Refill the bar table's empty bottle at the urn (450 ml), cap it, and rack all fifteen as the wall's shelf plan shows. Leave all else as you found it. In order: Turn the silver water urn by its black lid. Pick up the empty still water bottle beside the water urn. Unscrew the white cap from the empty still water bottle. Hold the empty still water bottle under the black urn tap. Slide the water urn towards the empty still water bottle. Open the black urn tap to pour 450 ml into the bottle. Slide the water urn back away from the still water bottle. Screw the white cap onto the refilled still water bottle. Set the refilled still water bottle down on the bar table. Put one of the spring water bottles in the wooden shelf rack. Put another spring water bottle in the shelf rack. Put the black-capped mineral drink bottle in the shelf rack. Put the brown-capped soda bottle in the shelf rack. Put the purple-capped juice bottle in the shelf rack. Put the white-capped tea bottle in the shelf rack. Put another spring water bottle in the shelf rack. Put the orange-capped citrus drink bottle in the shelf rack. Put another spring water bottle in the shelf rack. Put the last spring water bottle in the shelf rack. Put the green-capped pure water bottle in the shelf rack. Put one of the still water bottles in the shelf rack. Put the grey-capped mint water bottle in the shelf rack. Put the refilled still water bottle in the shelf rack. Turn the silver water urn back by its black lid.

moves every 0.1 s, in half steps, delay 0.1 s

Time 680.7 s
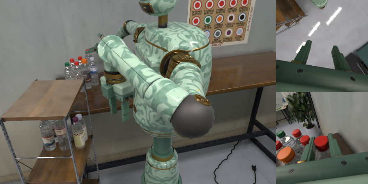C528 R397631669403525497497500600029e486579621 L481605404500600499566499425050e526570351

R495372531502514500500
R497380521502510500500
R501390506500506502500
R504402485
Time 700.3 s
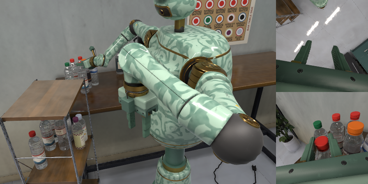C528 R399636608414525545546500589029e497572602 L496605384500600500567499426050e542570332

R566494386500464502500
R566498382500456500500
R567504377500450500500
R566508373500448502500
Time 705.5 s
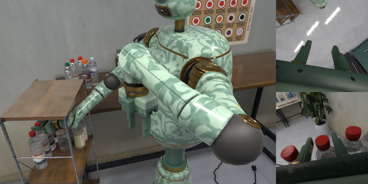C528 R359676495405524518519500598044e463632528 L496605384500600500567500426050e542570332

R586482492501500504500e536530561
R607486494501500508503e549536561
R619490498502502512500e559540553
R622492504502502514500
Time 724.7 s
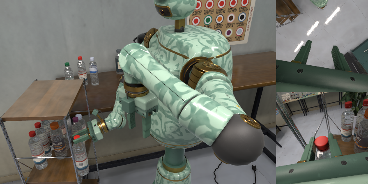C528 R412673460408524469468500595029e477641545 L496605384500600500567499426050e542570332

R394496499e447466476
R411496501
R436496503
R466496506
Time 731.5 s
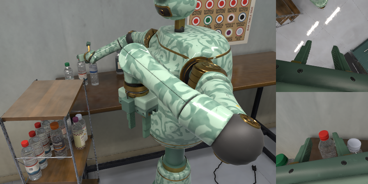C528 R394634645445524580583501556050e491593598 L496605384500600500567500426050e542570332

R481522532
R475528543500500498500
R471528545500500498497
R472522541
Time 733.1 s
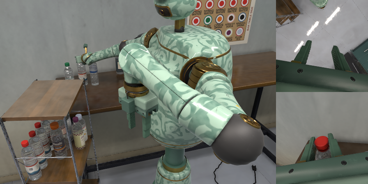C528 R386641658445524580583501556029e480605588 L496605384500600500567500426050e542570332

R518472424500474500500
R526476390500462500500
R533482367500456500500
R534486363500454500500
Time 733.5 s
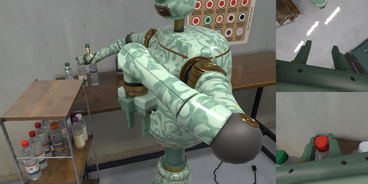C528 R390637639429524567569500573029e494588600 L496605384500600499567499426050e542570332

R537492366498452500500
R543494369498450500500e517422505
R553494370500450500500e514432500
R560492372500448500500e512440496
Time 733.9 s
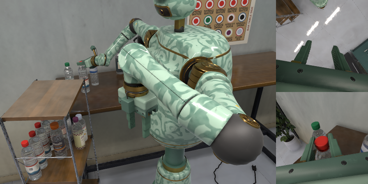C528 R398637610411524538540500592029e498570602 L496605384500600499567499426050e542570332

R566498371500446500500
R568496373500444500500
R570500373500446500500
R570500375498448500500
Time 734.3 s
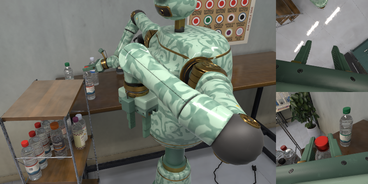C528 R411637587403525507507500600029e499563601 L496605384500600500567499426050e542570332

R565508376498456500500
R559516377500464502500
R548524376500476502500
R537532380500486500500
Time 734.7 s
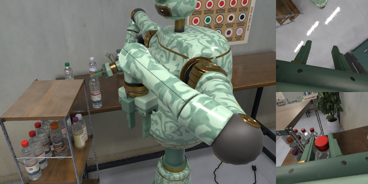C528 R427640558406525475474500597029e499566601 L496605384500600500567499426050e542570332

R525542382498496500500
R519550383498506502500
R511556383500512502500
R505556384500514500500
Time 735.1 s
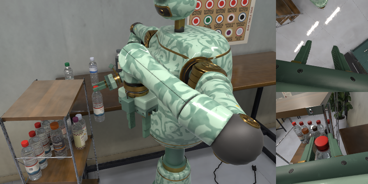C528 R431650533406524476475500597029e497596600 L496605384500600500567499426050e542570332

R500554380500512500500
R498548379500508500500
R496542375500500500500
R493538371498494500500
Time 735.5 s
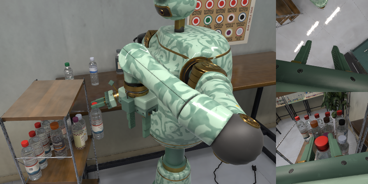C528 R431662508404524484483499599029e497629582 L496605384500600500567499426050e542570332

R489534370498488500500e472572403
R486530368498484500500e464554405
R482526369500482500500e462540407
R477526376500482500500e461530411
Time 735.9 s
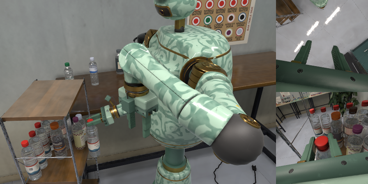C528 R429669484405524478477500597029e493640566 L496605384500600499567499426050e542570332

R456518406500486500500
R434508442
R428502471500496500500
R440500490
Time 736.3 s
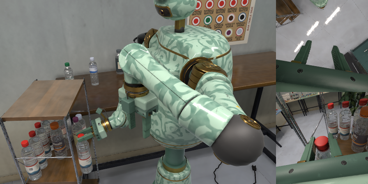C528 R418673462408524469468500595029e482644547 L496605384500600500567500426050e542570332

R464498500
hold
hold
hold
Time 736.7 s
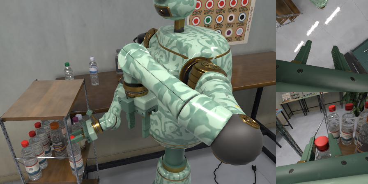C528 R411673461408524468467500595029e480643546 L496605384500600500567499426050e542570332

hold
hold
R478496500
R453496496
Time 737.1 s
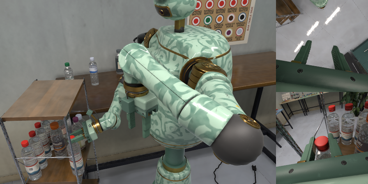C528 R411673461408524468467500595029e479642546 L496605384500600500567500426050e542570332

R430496493
R418500493
R412498492
R415498490
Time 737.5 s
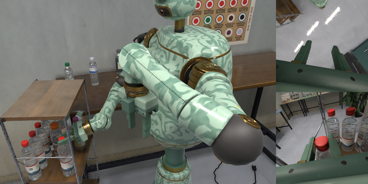C528 R397674460408524469468500595029e474640542 L496605384500600500567499426050e542570332

R426498492
R442500493
R467508497
R488514498
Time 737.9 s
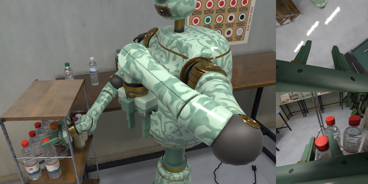C528 R380674458408524468467500595029e466635532 L496605384500600500567499426050e542570332

hold
R504506501
hold
hold
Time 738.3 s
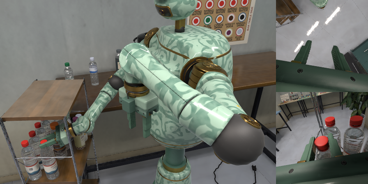C528 R379675457408524468467500595029e466635531 L497605384500600500567500426050e542570332

R502508502500500498515
R502508502
hold
hold
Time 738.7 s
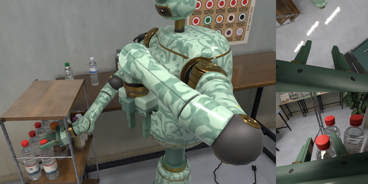C528 R379676458408524468467500595044e466635531 L496605384500600500567500426050e542570332

R515496506
R539486516e510504539
R559482537500504502500e522508561
R567484564499510506500
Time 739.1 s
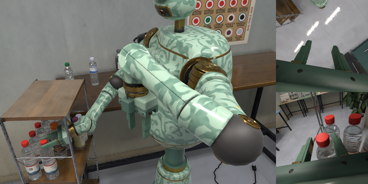C528 R383675459408525468467500595044e467636535 L496605384500600500567500426050e542570332

R571488588498516511500
R570488604498518512500
R569490610498518511500
R567490613497516509500
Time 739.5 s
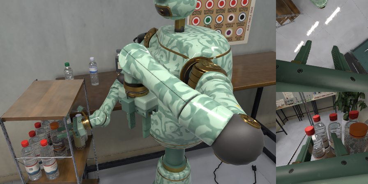C528 R399672479404518479478500598044e481639556 L496605384500600500567500426050e542570332

R567488613
R567486611499502504500
R567486611500498502503e541440601
R567486611500494500500
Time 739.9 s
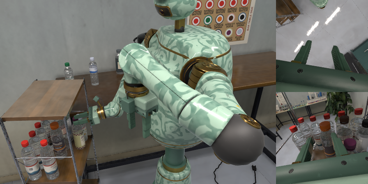C528 R412670499403516483483500599044e489635571 L496605384500600500567500426050e542570332

R563486609500492498500
R558484608500494498500
R546482608502498498500
R530480609
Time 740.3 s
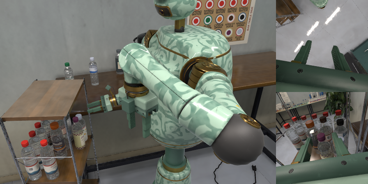C528 R427667525404517478478500597047e498612594 L496605384500600500567500426050e542570332

R512480609500506498500
R494478608500512498500
R475476607502520498500
R457472608502526498500
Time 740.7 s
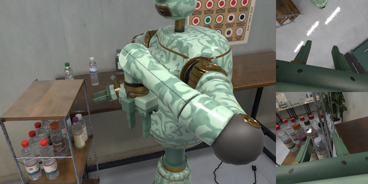C528 R428662547403519483483500598047e499595600 L496605384500600500567500426050e542570332

R443470609499530496500
R431468609499532496500
R425468608502534498503
R423468608502536498500
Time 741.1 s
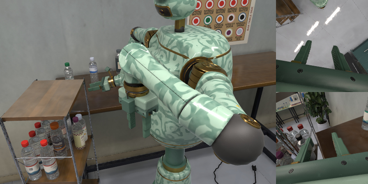C528 R415656570402522503504501600047e497586601 L496605384500600500567500426050e542570332

R425466608501536496500
R427462607499534496500
R428458605500530498500
R432452603502526500500
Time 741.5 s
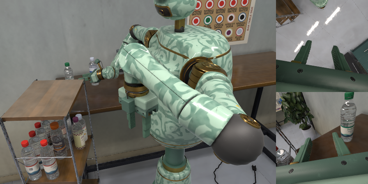C528 R401650589406524524525500597050e496585601 L496605384500600500567500426050e542570332

R435448598500522500500
R440446593500516500500
R450450579500512500500
R463460561500510500500
